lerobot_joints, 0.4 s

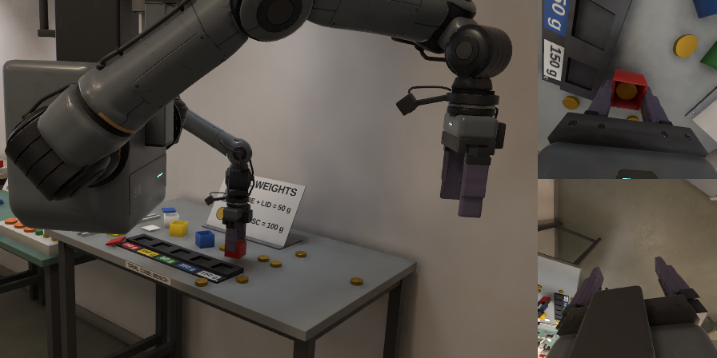R joints 133 6 -135 64 -78 54 136, 591 -152 420, 0 0 -100, 0 -100 0, 94. L joints 74 113 -106 106 -59 -2 62, 170 631 58, 0 0 -100, 32 95 0, 49. Torso joints 478. Base. Camera 363 -933 595, -6 98 -20, 100 7 5
{"right_j1.pos": 132.6, "right_j2.pos": 6.2, "right_j3.pos": -135.1, "right_j4.pos": 63.9, "right_j5.pos": -77.6, "right_j6.pos": 54.3, "right_j7.pos": 136.1, "right_grip.pos": 100, "left_j1.pos": 74.4, "left_j2.pos": 113.4, "left_j3.pos": -106.1, "left_j4.pos": 105.7, "left_j5.pos": -59.1, "left_j6.pos": -2.1, "left_j7.pos": 62.0, "left_grip.pos": 52, "t1.pos": 478.1, "forward.pos": 0.0, "left.pos": 0.0, "turn_left.pos": 0.0}

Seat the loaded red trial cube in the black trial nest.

{"right_j1.pos": 132.5, "right_j2.pos": 6.3, "right_j3.pos": -134.9, "right_j4.pos": 64.0, "right_j5.pos": -77.5, "right_j6.pos": 54.0, "right_j7.pos": 136.3, "right_grip.pos": 100, "left_j1.pos": 74.4, "left_j2.pos": 122.8, "left_j3.pos": -103.5, "left_j4.pos": 107.6, "left_j5.pos": -62.0, "left_j6.pos": 0.0, "left_j7.pos": 52.7, "left_grip.pos": 41, "t1.pos": 479.6, "forward.pos": -0.2, "left.pos": 0.2, "turn_left.pos": 0.0}
